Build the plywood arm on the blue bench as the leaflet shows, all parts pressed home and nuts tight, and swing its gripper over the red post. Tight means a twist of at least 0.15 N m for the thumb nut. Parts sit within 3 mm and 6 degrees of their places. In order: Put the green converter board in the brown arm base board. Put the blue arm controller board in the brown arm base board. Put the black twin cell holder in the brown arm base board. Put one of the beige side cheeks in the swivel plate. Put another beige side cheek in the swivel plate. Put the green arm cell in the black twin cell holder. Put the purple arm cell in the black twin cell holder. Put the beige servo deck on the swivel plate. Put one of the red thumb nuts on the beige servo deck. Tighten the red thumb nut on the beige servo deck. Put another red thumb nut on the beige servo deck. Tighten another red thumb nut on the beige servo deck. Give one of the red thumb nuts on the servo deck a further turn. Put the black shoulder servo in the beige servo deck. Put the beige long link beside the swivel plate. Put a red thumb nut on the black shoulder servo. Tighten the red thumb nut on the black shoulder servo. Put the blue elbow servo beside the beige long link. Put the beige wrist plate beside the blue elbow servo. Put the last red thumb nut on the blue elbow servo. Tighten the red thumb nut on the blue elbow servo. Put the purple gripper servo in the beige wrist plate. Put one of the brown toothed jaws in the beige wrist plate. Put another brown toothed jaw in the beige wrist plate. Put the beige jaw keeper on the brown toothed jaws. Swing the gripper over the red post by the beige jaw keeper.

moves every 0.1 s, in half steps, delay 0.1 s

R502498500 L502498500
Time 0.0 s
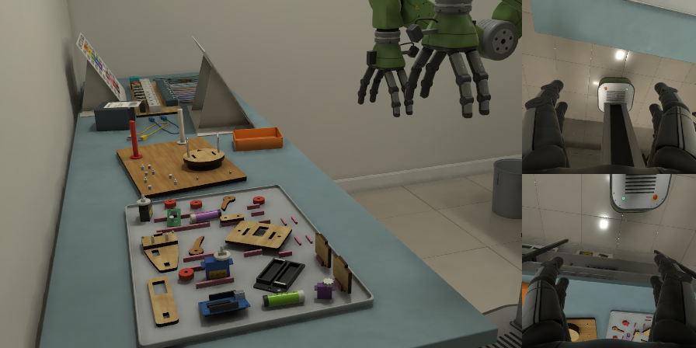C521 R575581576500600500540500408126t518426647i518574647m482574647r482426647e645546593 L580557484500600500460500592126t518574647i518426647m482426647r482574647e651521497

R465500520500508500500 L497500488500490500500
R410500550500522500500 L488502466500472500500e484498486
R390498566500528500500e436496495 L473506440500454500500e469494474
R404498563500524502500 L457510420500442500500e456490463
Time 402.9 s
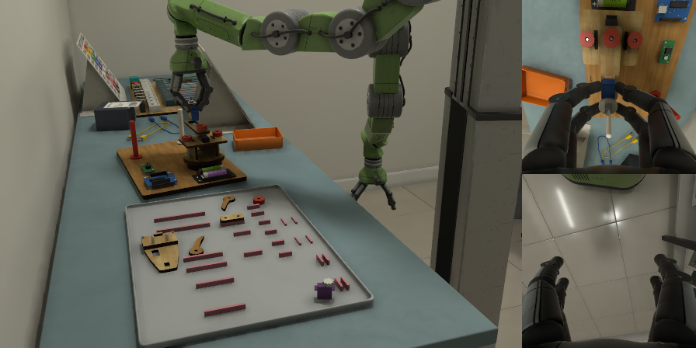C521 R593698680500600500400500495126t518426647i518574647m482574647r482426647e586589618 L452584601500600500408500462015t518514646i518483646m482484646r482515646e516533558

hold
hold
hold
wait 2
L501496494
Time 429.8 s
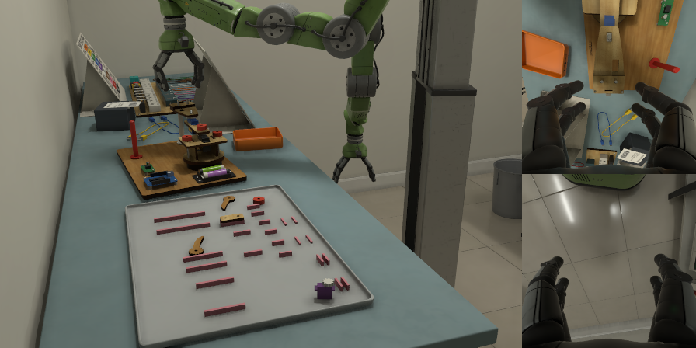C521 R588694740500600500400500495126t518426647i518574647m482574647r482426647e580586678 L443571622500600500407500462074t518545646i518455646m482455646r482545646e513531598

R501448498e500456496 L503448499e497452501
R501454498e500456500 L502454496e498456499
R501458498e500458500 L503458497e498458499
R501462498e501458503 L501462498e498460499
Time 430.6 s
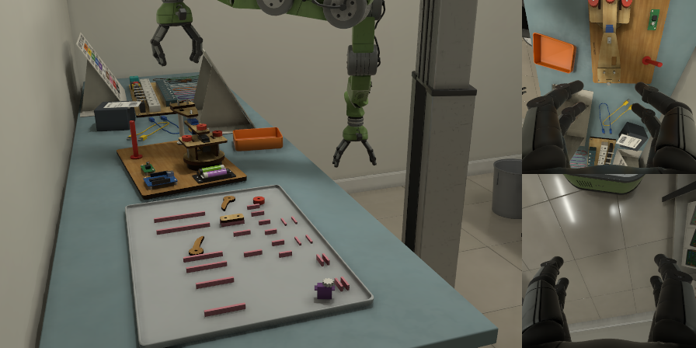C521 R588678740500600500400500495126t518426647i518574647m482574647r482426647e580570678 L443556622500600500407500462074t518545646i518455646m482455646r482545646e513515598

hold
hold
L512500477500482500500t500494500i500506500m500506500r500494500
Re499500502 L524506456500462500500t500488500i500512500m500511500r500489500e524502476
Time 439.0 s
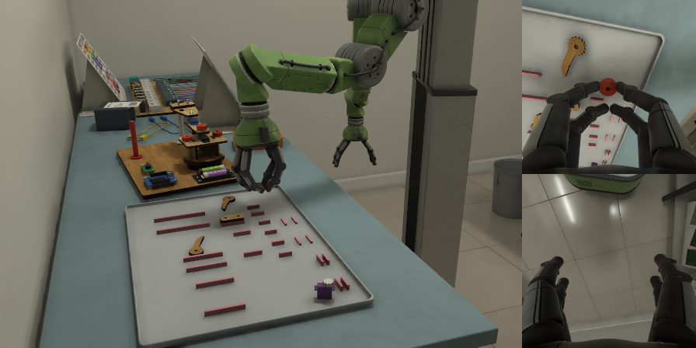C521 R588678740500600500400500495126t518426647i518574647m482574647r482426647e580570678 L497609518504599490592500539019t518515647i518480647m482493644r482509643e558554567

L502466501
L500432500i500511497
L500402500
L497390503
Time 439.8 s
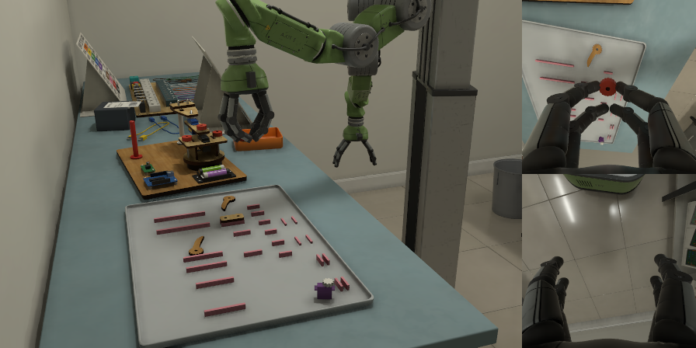C521 R588678740500600500400500495126t518426647i518574647m482574647r482426647e580570678 L489579521504599490592500539019t518515647i518480647m482493644r482509643e551542564

L416492570502508501500e448486508
L440498596501506503500i500509497m500499500r500501500e473488525
Re500496504 L462498610501506503500t500495498i500508498m500497501r500502501e491488535
L473498615501506503500i500507498m500496501r500503501
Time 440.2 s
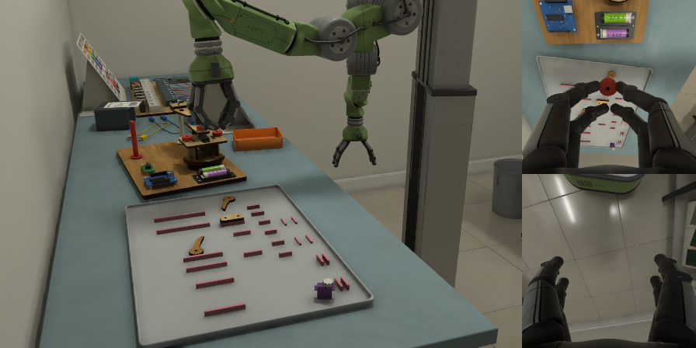C521 R587678740500600500400500495126t518426647i518574647m482574647r482426647e580570678 L472578537504599490594499534019t518515647i518480647m482492644r482510644e541538565

L477498617502506501500t500496498i500506498r500503501
Re500502500 L478498617500508500500e493490536
L477500615500508500500t500494498i500508498m500501500r500500499e491490535
L476500614502508501500t500492497i500512496m500505498r500496498e485496535
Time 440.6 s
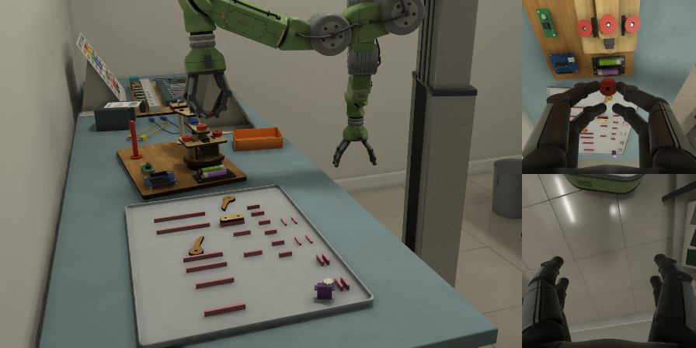C521 R588678740500600500400500495126t518426647i518574647m482574647r482426647e580570679 L467578562504599489596500529020t518516647i518480647m482489645r482513645e539536573

L468498613502506501500t500490496i500515495m500507497r500493497e471496535
L464498606502506501500r500493498
L461498592502508501500r500496499
L464500576504508502500t500491497m500502500r500498500
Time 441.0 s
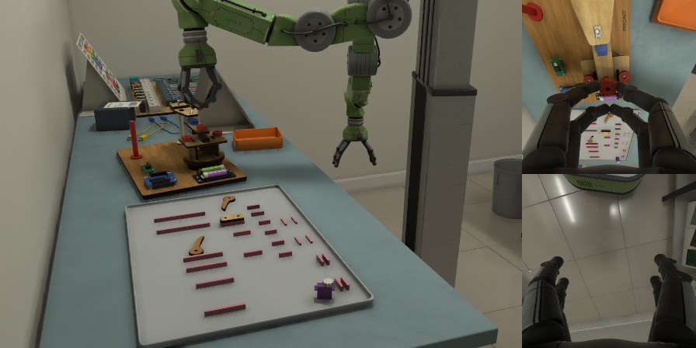C521 R588678740500600500400500495126t518426647i518574647m482574647r482426647e580570678 L460578586503599489597499525018t518515646i518481647m482494643r482508643e533535581

L469502561i500513496m500501500r500499500
L475502546501502503500t500492497i500512496r500499500
L484508526i500511496m500499500r500501500
L493512510t500493498i500510497m500498501r500502501
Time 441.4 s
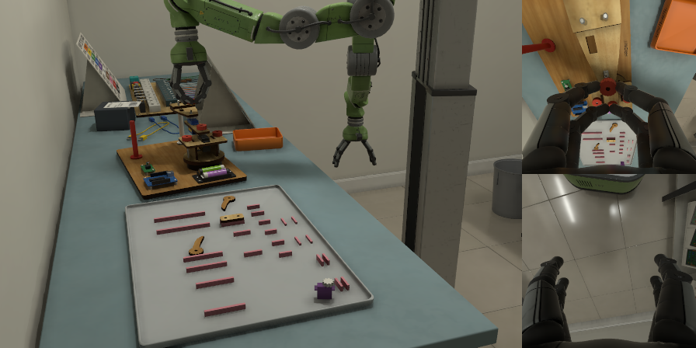C521 R588678740500600500400500495126t518426647i518574647m482574647r482426647e580570678 L453579598503599489598500522019t518515647i518481647m482494643r482508643e525534587

L499508502t500494498i500509497m500497501r500503501
hold
L503500499i500508498m500498501r500502501
Lt500494498m500498501r500502501
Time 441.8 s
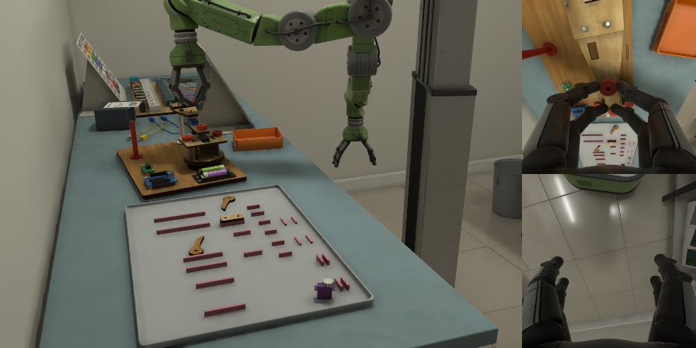C521 R588678740500600500400500495126t518426647i518574647m482574647r482426647e580570678 L453580599502599490598500522019t518516647i518481647m482491644r482511644e524535588

Lr500501500
Lr500501500
Lt500495498i499508498
hold
hold
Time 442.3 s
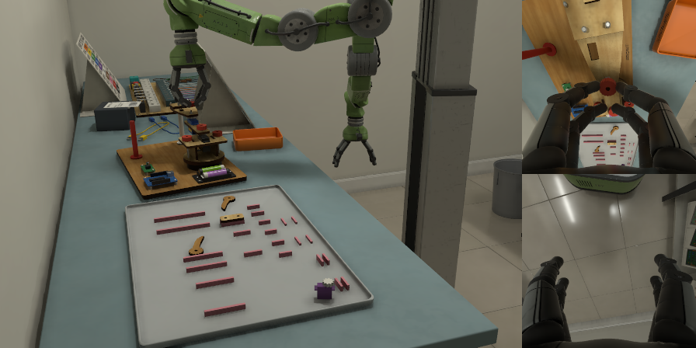C521 R588678740500600500400500495126t518426647i518574647m482574647r482426647e580570678 L453580599502599490598500522019t518516647i518480647m482490645r482512645e524535588

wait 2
L503500497t500494498i499509497m500501500r500499500
Li499509497
L502498496i499509497
Li499509497
hold
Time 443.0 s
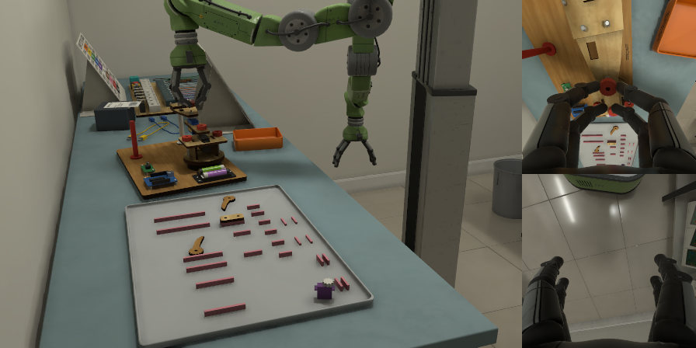C521 R588678740500600500400500495126t518426647i518574647m482574647r482426647e580570678 L453580599502599490598500522019t518516647i518480647m482491645r482511645e525535588

L503502499t500495498i499508498m500499500r500501500
L502506496i499507498
L501506494i499507498r500502500
Li499508497r500501500
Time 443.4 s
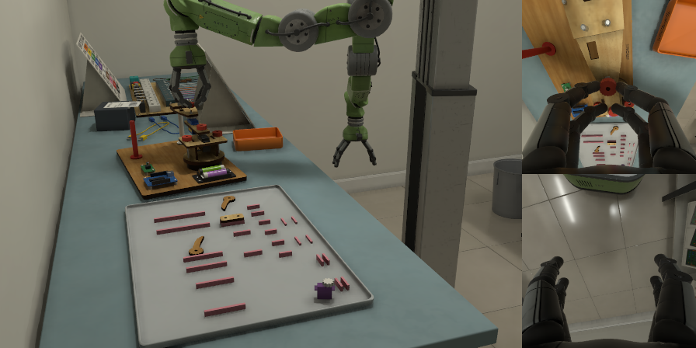C521 R588678740500600500400500495126t518426647i518574647m482574647r482426647e580570678 L453581599502599490598500522019t518516647i518480647m482490645r482512645e525536588

L501500498t500493498i499510497m500501499r500499499
Li499511497m500503499r500497499
L503498499t500492497i499512496m500504498r500496498
Li499512496m500503499r500497499
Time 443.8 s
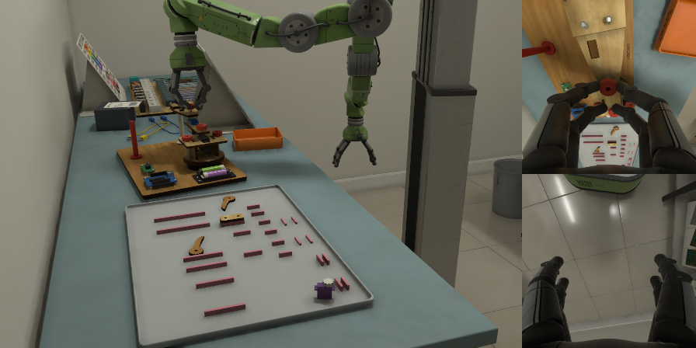C521 R588678740500600500400500495126t518426647i518574647m482574647r482426647e580570678 L453582598502599490598500522019t518516647i518481647m482491644r482512644e525536588

Li499510497m500501500r500499500
Lt501493498i499510497m500499501r500501501
Lt501494498i499509497m500498501r500502501
L503500499i499508497m500497501r500502501
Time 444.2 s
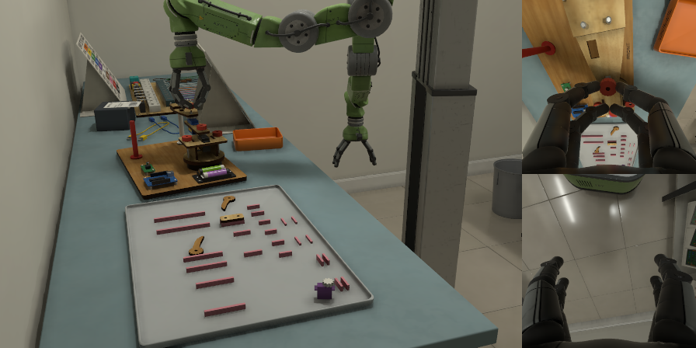C521 R588678740500600500400500495126t518426647i518574647m482574647r482426647e580570678 L453582598502599490598500522019t518515647i518481647m482493644r482510644e525536588

L502502501t500495498i499507498m500497501r500503501
L502504501i499506498m500497501r500503501
L503502499502502501500i499506498
L503504499i499507498m500499500r500501500
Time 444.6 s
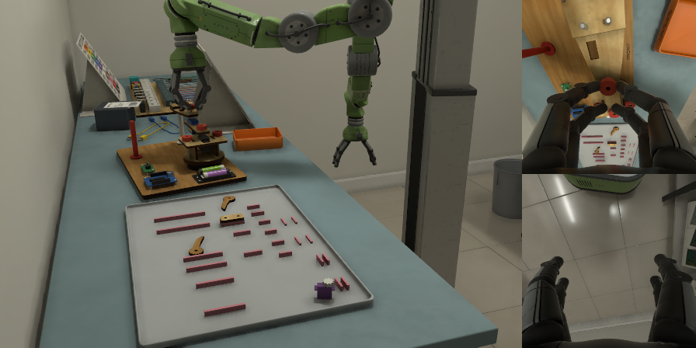C521 R588678740500600500400500495126t518426647i518574647m482574647r482426647e580570678 L453582598502599490598500522019t519516647i518480647m482490645r482512645e525536588

L503506499t500494498i499509497m500501499r500499499
L501506498t500493498i499511497m500503499r500497499
Li499512496m500504499r500496499
Lt500492497i499512496m500504499r500496499
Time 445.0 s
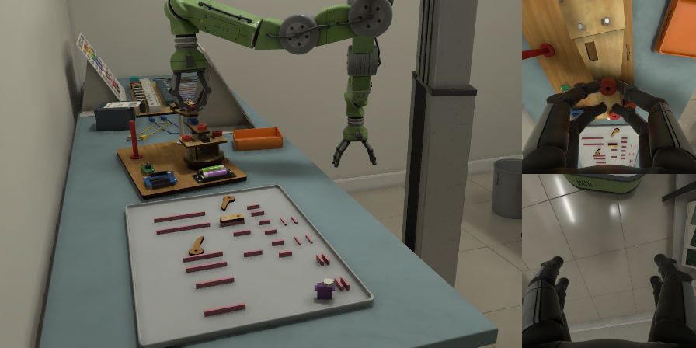C521 R588678740500600500400500495126t518426647i518574647m482574647r482426647e580570678 L453583599502600490598500521019t519515647i518480647m482490644r482512644e525537588

Li499511496m500502499r500498499
L503500497t500494497i499509497m500498500r500501500
Lt500495498i499507498m500496501r500504501
Lr500504502
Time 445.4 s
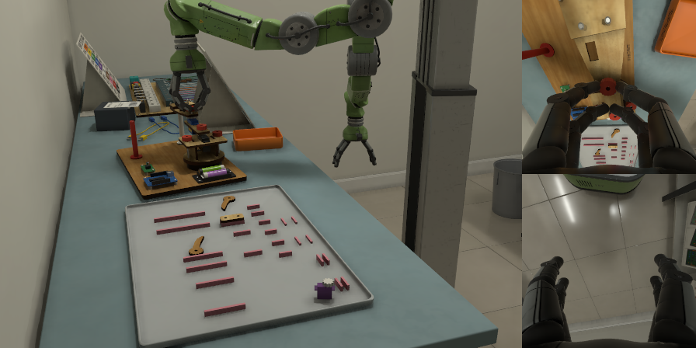C521 R588678740500600500400500495126t518426647i518574647m482574647r482426647e580570678 L453584598502600490598500521019t519515647i518481647m482493643r482509643e525537588

Lt500493498i499510497m500500501r500501500
Lt500491497i499513496m500504499r500496499
L503500499m500505498r500495498
L503504499m500503498r500497499
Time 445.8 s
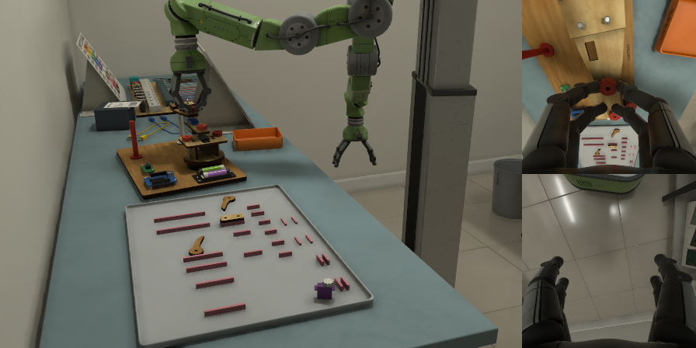C521 R588678740500600500400500495126t518426647i518574647m482574647r482426647e580570678 L453584598502600490598500521019t519515647i518480647m482491644r482511644e525537588

Lt500493497i499511497m500499500r500501500
L501502498t500494498i500509497m500497501r500503501
Lt500495498
Li500508498m500497501
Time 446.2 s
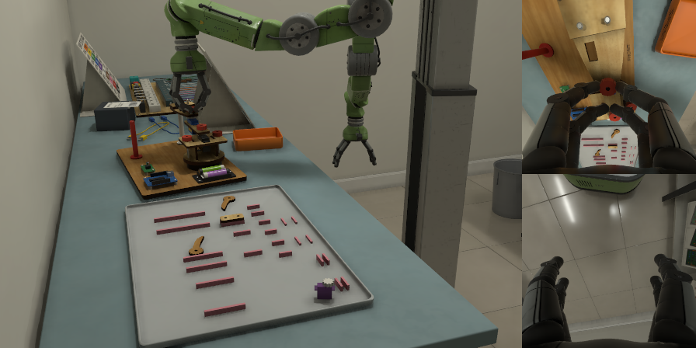C521 R588678740500600500400500495126t518426647i518574647m482574647r482426647e580570678 L453584599502600490598500521019t519515647i518480647m482493643r482510644e525538588

Lt500494498i500509498m500499501
Lt500493498i500510497m500501500r500499500
Lt500492497i500511496m500503499r500498499
hold
Li500510497m500501500r500499500
L501502498500512500500t500493498i500509498m500499501r500501501
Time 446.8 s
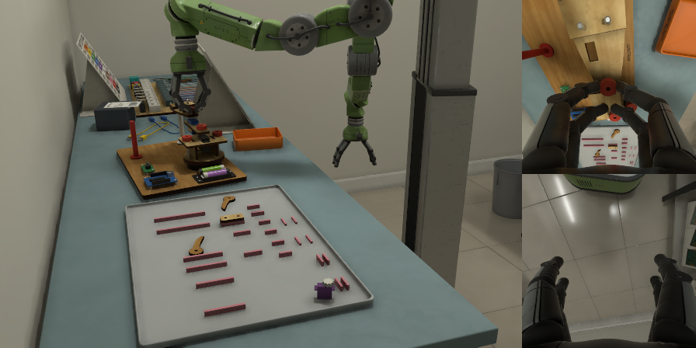C521 R588678740500600500400500495126t518426647i518574647m482574647r482426647e580570678 L453584599502600490598500521019t519515647i518481646m482493644r482510644e525538588

L499502497500534500500
L495500496500564500500m500499500
L490502498500594500500t500494498i500509497m500499500r500501500e510492498
Re500494504 L487502501500614500500t500496499i500508498m500497501r500502501e511488496
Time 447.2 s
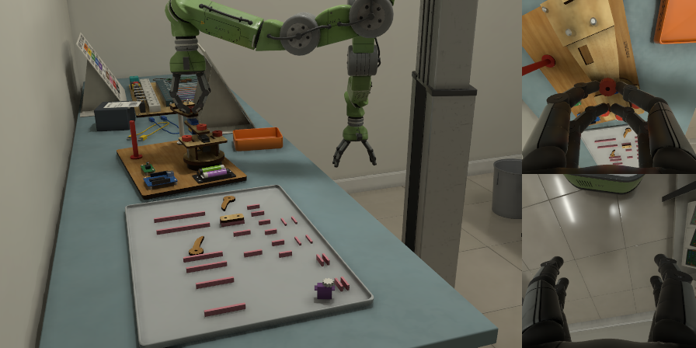C521 R588678740500600500400500495126t518426647i518574647m482574647r482426647e580570678 L452584598499600490600500497019t519515647i518480647m482492644r482511644e526538587

L488502503500620500500t500497499i500506498m500496501r500504501e511490496
Re500506496 L491502505500620500500e509494495
L492502508502620501500e509496495
Re499504497 L495502511502622501500t500496498i500507498r500501500e507492494
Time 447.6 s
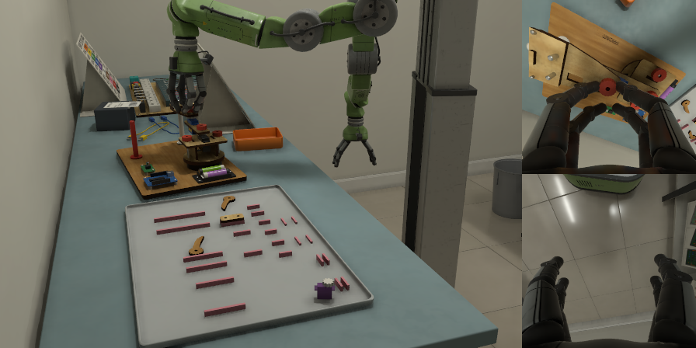C521 R588678740500600500400500495126t518426647i518574647m482574647r482426647e580570679 L449584599493600494564500423020t519515647i518480647m482489645r482514645e527535587

L497500512499622502500t500494498i500511497m500504499r500496499e504490495
Re499500502 L501500512499620502500t500492497i500513496m500506498r500494498e502486496
L503500512502620501500t500491497i500516495m500508497r500492497
L508502512502620501500i500514496m500505498r500495498
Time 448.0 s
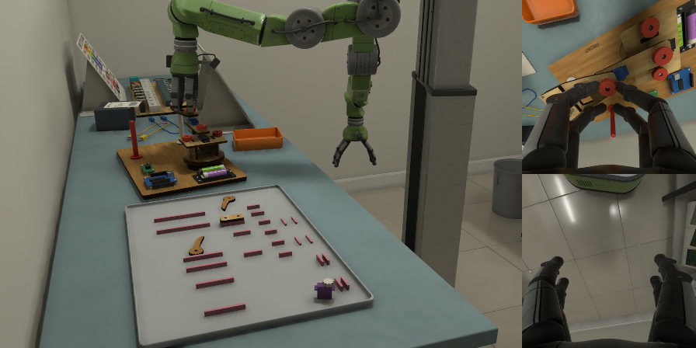C521 R588678740500600500400500495126t518426647i518574647m482574647r482426647e580570678 L448584603490600502481500402019t519515647i518480647m482491644r482512645e528533586

L509500509502620501500t499492497i500513496m500501499r500499499
L512500508502618501500t499493498i501511497m500499501r500501501
L515502506500620500500t500494498i501509497m500497501r500503501
Re500502500 L516500503500620500500t500495498i501509498e493470501
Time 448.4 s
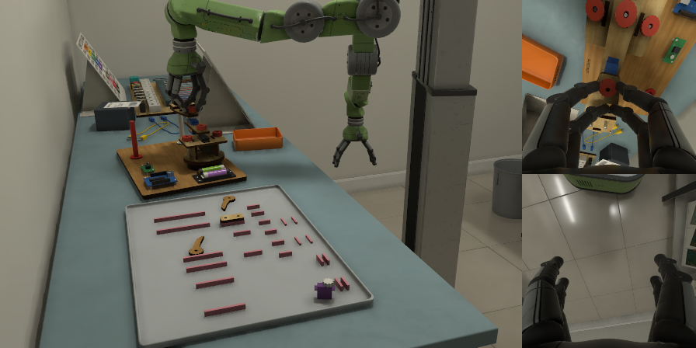C521 R588678740500600500400500495126t518426647i518574647m482574647r482426647e580570678 L449584605496599510412501452019t518515647i518480647m482494643r482509643e527529585

L516500498502620501500i501508498m500497501r500503501e491478500
L517500497502620501500e491490500
L517500492502620501500t500494498m500499500r500501500e492496503
L516500489502620501500t500493497i500510497m500501499r500498499e492498503
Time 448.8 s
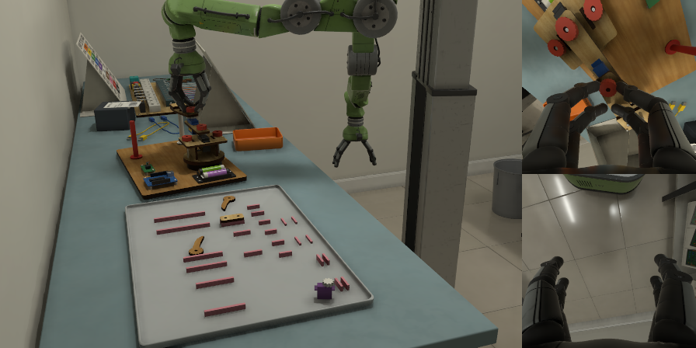C521 R588678740500600500400500495126t518426647i518574647m482574647r482426647e580570678 L452584606504599510407501537019t518516647i518480647m482491644r482512644e525525586

L512502488500620500500t500492497i500511497m500503499r500497499e493498506
L511502485500620500500t500491497m500503499r500497499e495498506
L507500484500620500500t500490497i500513496m500504499r500496499e498498505
L503500484500620500500e500500504
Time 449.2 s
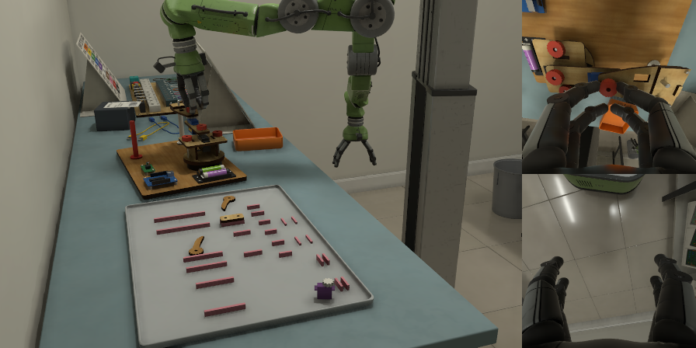C521 R588678740500600500400500495126t518426647i518574647m482574647r482426647e580570678 L455585604510599503469500595019t518516647i518481647m482493643r482510644e524524586

L501500483500620500500t500491497i500511497m500501500r500499500e503496503
L499500487500594500500t500492497i500510497m500499500r500501500
L501502492500546500500t500493498i500508498m500497501r500503501
Lt500495498i500506498m500496501r500504501
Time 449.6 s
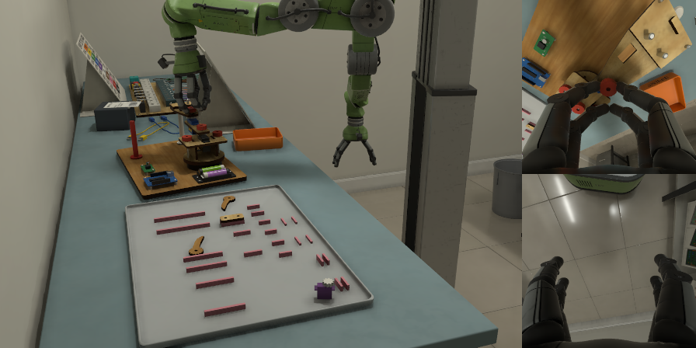C521 R588678740500600500400500495126t518426647i518574647m482574647r482426647e580570679 L455584601509599495548500588019t518516647i518481647m482494643r482509644e525523587

Lm500496501r500504501
Lm500497501r500503501
Lt500498499i500503499m500499500r500501500
L503498499500500500500t500500501i500500501m500502499r500498499
Lt500501500i500499500m500501499r500499499
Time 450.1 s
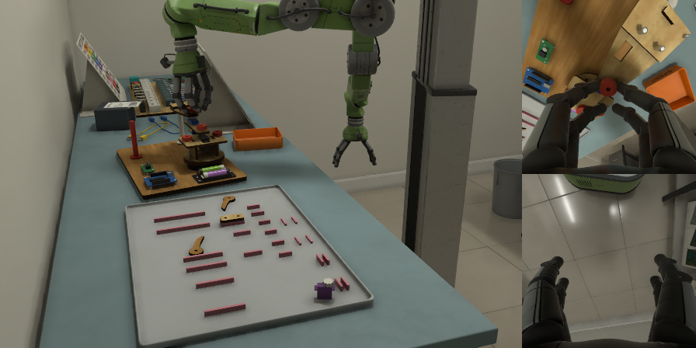C521 R588678740500600500400500495126t518426647i518574647m482574647r482426647e580570679 L455585601508599494553500585020t519516647i518480647m482489644r482513645e525523587

Lt500502500i500499500m500499500r500501500
L503498499502486501500i500498499
L504492500502466501500t500503500i500497500m500497501r500503501
L505488502501438498500t500508500i500492500m500488502r500510502
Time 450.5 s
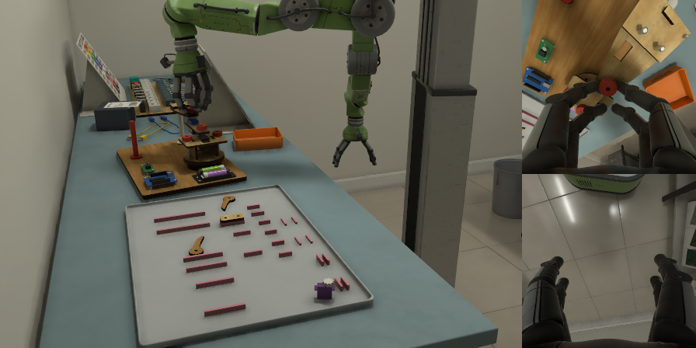C521 R588678740500600500400500495126t518426647i518574647m482574647r482426647e580570679 L455585601509600495550500587023t519518647i518479647m482490644r482512644e525524587

L504492506500410500500t500508500m500486502r500512502
L501498512500392500500i500496500m500487502r500511502
L501500513500386500500i500500499r500507501
L496498514500386500500i500501500
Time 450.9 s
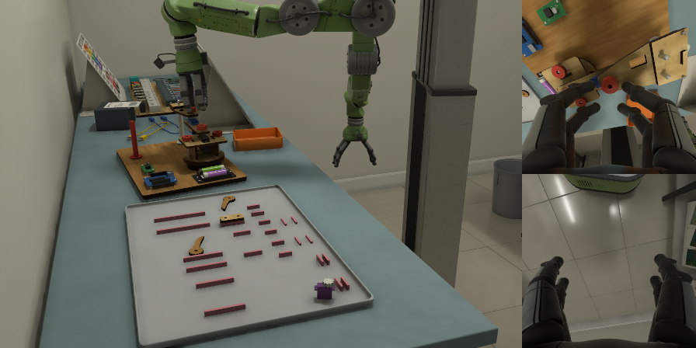C521 R588678740500600500400500495126t518426647i518574647m482574647r482426647e580570679 L456583603510599501492500600038t519526647i518472647m482477646r482523646e525527586

L494498513500386500500i500501500m500498500
L491498511500386500500
L490500509501386498500
L488500503501386498500
